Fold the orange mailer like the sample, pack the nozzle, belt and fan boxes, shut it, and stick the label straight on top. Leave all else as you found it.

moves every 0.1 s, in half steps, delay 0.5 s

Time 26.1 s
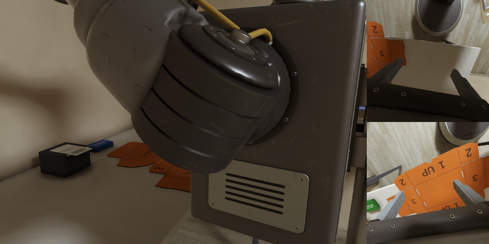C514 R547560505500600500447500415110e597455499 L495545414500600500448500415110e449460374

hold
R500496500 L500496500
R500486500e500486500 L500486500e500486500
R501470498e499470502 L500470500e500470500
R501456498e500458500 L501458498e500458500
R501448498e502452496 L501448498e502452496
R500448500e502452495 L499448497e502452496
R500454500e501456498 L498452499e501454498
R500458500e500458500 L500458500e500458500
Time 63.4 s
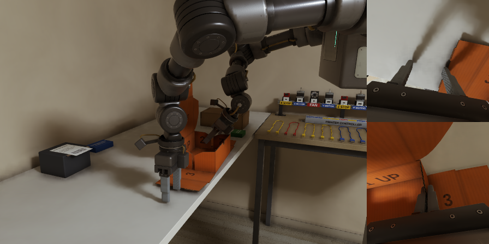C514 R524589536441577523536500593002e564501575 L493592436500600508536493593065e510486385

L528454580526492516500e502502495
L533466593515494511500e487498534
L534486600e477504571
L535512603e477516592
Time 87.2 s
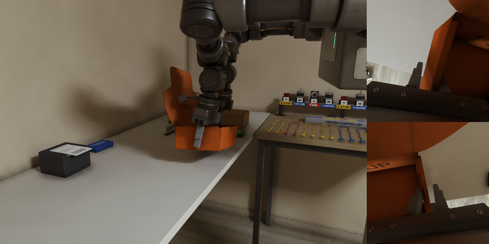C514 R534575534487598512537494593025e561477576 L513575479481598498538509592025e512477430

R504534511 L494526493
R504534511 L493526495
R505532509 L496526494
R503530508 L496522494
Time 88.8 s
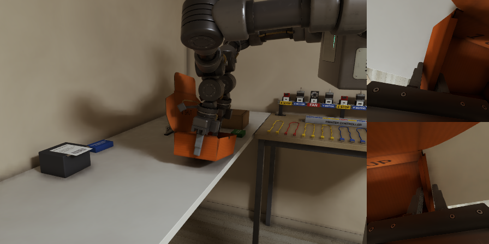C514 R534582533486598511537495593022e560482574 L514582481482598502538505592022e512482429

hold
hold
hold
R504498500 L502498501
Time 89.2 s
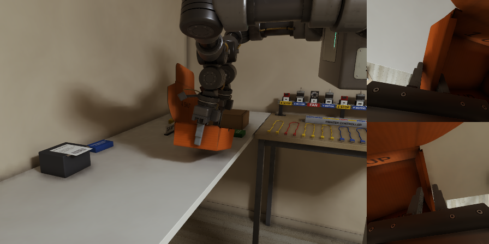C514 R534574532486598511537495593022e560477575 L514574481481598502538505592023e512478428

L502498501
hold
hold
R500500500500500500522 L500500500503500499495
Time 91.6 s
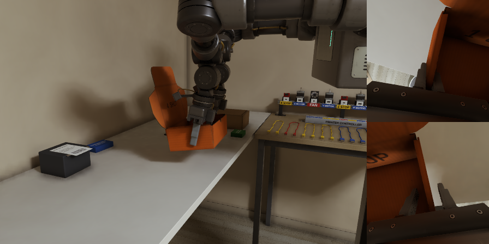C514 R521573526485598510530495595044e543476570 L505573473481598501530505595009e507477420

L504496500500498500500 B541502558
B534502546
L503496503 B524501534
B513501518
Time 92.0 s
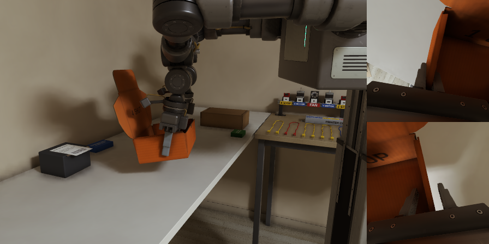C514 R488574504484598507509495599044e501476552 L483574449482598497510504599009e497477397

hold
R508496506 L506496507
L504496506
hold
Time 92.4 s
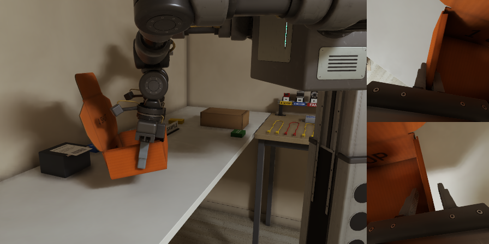C514 R468574484483598504495495600044e474476534 L471574429483598494494505600009e493477380

L496502498502502501500
hold
R500500500
hold
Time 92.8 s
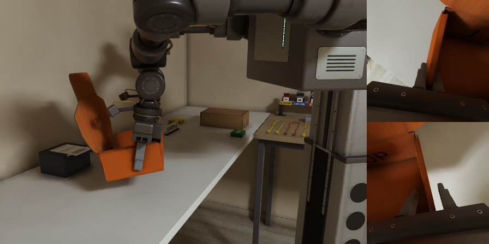C514 R468573484483598504494495600044e473476533 L472573429483598494493505600009e492477380

L502498501
R500500500
R502504501 L500504500
R515516506501506507500 L506520507503506508500
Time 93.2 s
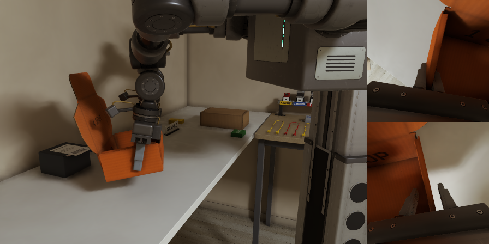C514 R467574484483598504494495600044e473476533 L471574429482598495494504600009e492478380

R530534516502510514500 L511540516504510515500
R540546518503512517500 L514554517503512517500
R540552518505514518500e499536453 L513560519503514517500
R533552515504512515500e500526445 L512558516503512517500
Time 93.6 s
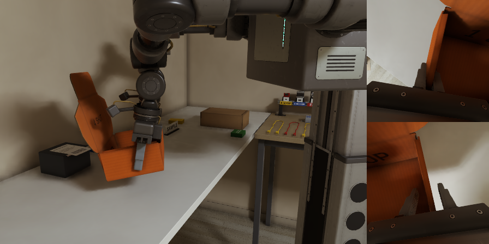C514 R468574484482598504494495600044e473477533 L471574429482598495494504600009e492478380

R526546511503508512500e501524454 L509552510503508512500
R515536506501504507500 L504538506503504508500
R507526505 L503526503
R499514502 L501512503
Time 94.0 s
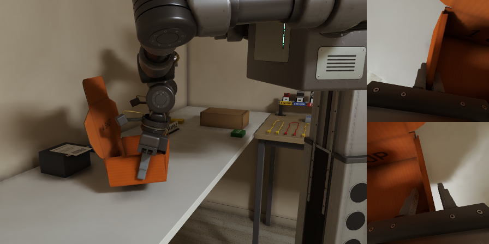C514 R475583487473596508503492600044e473484527 L474584432472596499502502600009e493486380

R499504502 L500504500500500500535
hold
hold
hold
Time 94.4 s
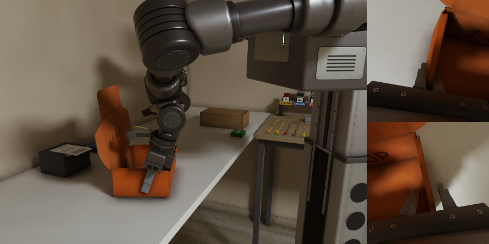C514 R478591488468594511507491599044e473489521 L475593434466594502506500600009e494494381

hold
hold
hold
hold
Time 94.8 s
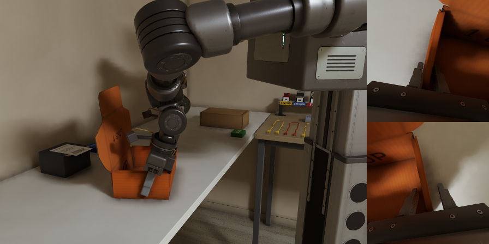C514 R478591489468594511507491599044e473489522 L475593434466594502506500600037e494494381

hold
hold
L498500499
hold
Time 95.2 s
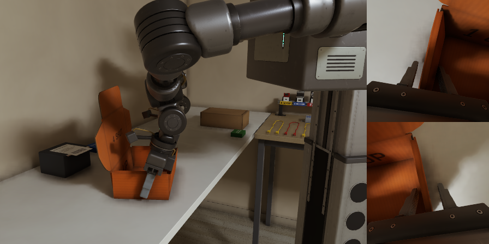C514 R478591489468594511507491599044e473489522 L475593434466594502506500600044e494494381

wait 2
R482498501495500511500 L479494502500502509500
R462496503493500521500 L460488502501502518500
R452494505491500526500 L449486502501502522500
R455494504489498526500 L453486503503500523500
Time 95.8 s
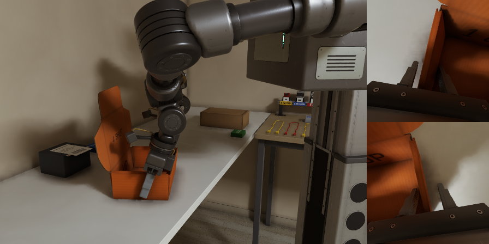C514 R478591489468594511507491599044e473489522 L475593434466594502506500600044e494494381

R472496503493498516500 L469490501502500516500
hold
R498498499
R500500500500500500497 L500498500500500500497
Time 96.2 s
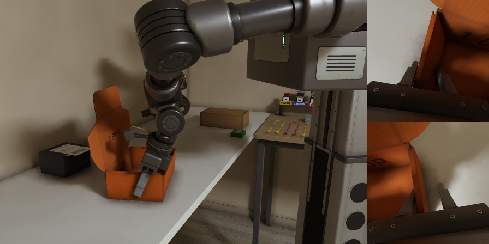C514 R470590489455589506508497600044e473490524 L467591434455589503507500600044e494494380

L500500500500500500497
R500500500
R500498500500500500497 L502500501500500500497
hold
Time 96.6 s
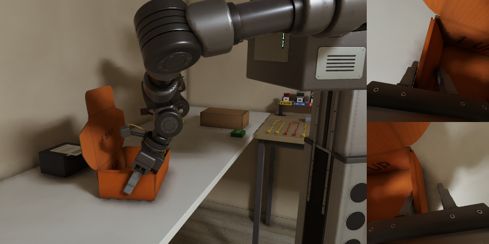C514 R468590490450587504507500600044e473490526 L464590434451587504507500600044e494494380

R501500498500500500497 L500498500500500500497
hold
R500500500500500500497 L500500500498500499497
hold
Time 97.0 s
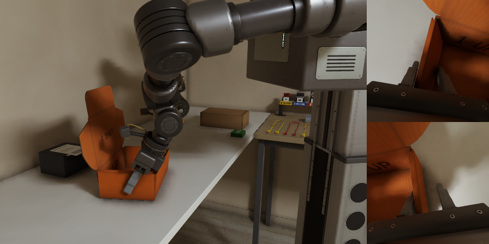C514 R468590490450587504507500600038e473490526 L464590435451587504507500600039e494494379

R500500500500500500497 L500500500500500500497
hold
R502500501500500500497 L501500498500500500497
hold
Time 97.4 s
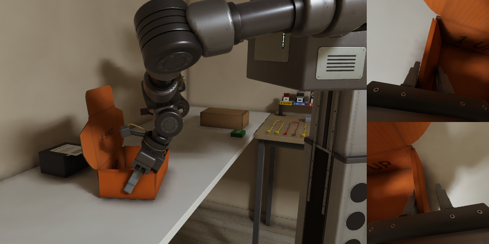C514 R468590490450587504507500600032e473490526 L464590434451587504507500600033e494494380

R501500503500500500497 L501500498500500500497
R499500502
R500500500500500500497 L500500500500500500497
hold
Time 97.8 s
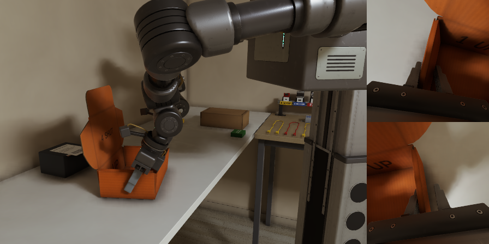C514 R468590490450587504507500600026e473490526 L464590435451587504507500600028e494494379

R500500500500500500497 L500498500500500500497
hold
R500498500502500501497 L500500500499500502497
hold
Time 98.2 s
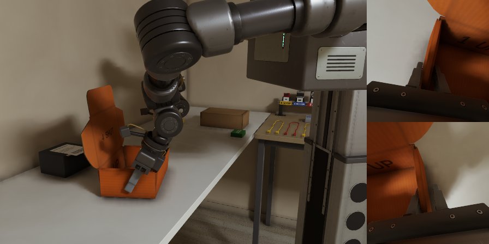C514 R468590490450587503507500600021e474491526 L464590434451587504507500600022e494494379

R500500500500500500497 L501500498500500500497
L501498498
R501500503500500500497 L500498500498500499497
hold
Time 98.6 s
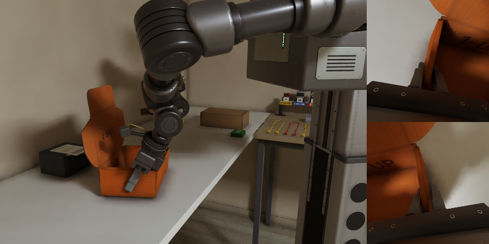C514 R468590490450587504507500600015e473491526 L464590435450587504507500600017e494494379

R502500501500500500497 L500500500500498500497
R500500500
hold
hold
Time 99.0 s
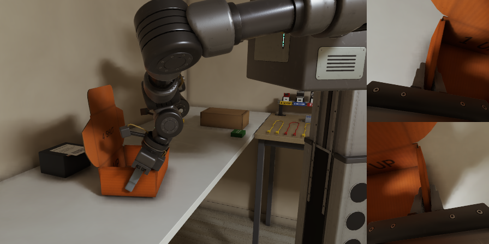C514 R468590490450587503507500600010e473491526 L464590435451587503508500600011e494494379

hold
L500504500
L500512500
L500510500502500501497
L499506497500500500540
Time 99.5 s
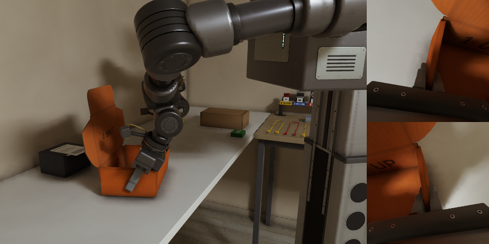C514 R468590490450587503507501600009e473491526 L464590434451587503507501600010e494494380

L499502497500500500540
L499500497500498500540
L499500497500498500540
L498500499500498500540
L500500500500498500540e498494510
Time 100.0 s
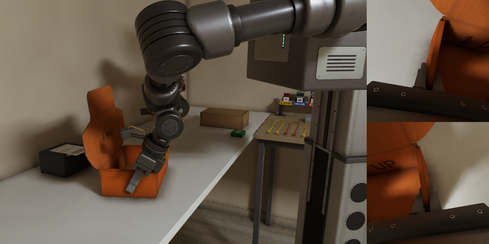C514 R468590490450587504508500600009e474491525 L464592435450587504508500600009e494495380

L500500500500500500538e499494508
hold
hold
hold
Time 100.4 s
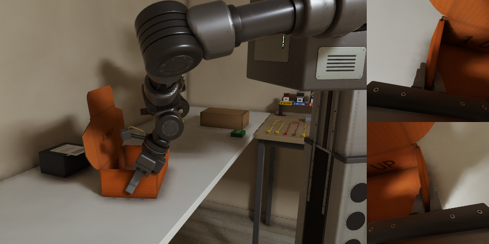C514 R468590490450587504508500600009e473491525 L464592434450587504507500600034e494495379

L500500500
L487496501
L473492501500502500500
L467490501498504499500
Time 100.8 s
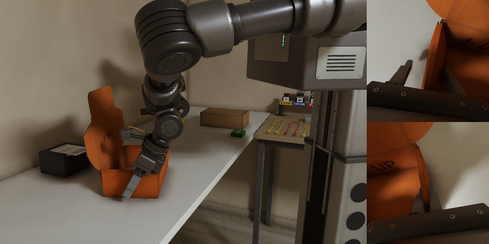C514 R468590490450587504507500600009e474491526 L464592435450587504507500600072e494494380

L467492501500504500500
L478494501
hold
hold
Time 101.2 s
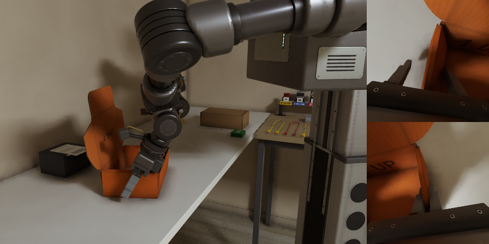C514 R468590490450587504508500600009e474491526 L461591435451587504508500600072e494494380

L500500500499500502497
L500500500
R500500500500500500500 L502500501498500499497
L500500500498500499497
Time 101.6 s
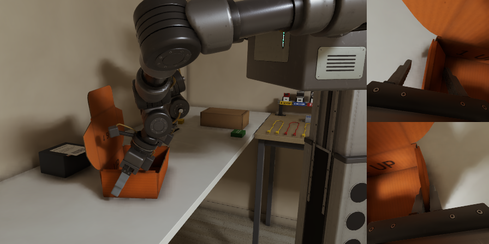C514 R468590490450587504507500600009e474491525 L457590435451587505510500600072e494492380

L500500500500500500500
L501500498500500500497
hold
L500500500500500500497
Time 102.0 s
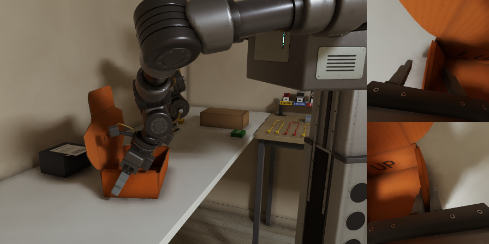C514 R468590490450587504507500600009e474491525 L457590435451587505510500600070e494492380

hold
L500500500500500500497
hold
L500500500500500500497
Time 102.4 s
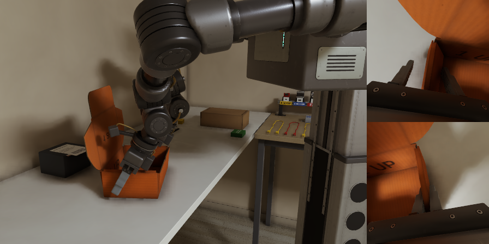C514 R468590490450587504507500600009e474491526 L457590435451587505510500599064e494492380

hold
L500500500500500500497
hold
L501500498500500500497
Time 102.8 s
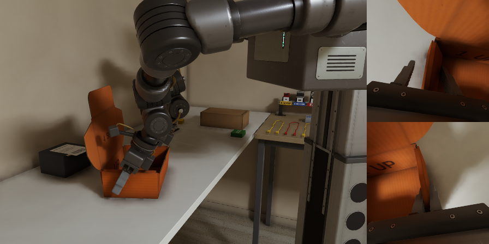C514 R468590490450587504507500600009e474491526 L457590435451587505510500599058e494492380

hold
L500500500500500500497
L500498500
L500498500500500500497
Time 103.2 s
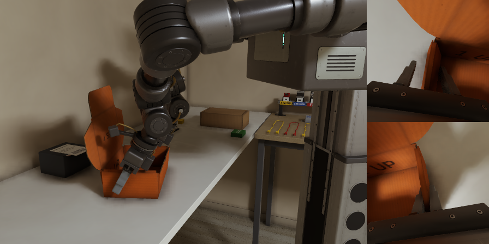C514 R468590490450587504507500600009e474491526 L457590435451587505510500599052e494492380

hold
L500500500500500500497
hold
L500500500500500500497
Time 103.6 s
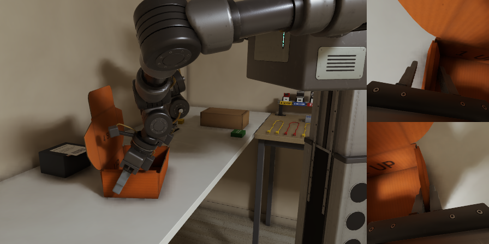C514 R468590490450587504507500600009e474491526 L457590435451587505510500599047e494492380

hold
L501500498499500502497
hold
L500500500498500499497
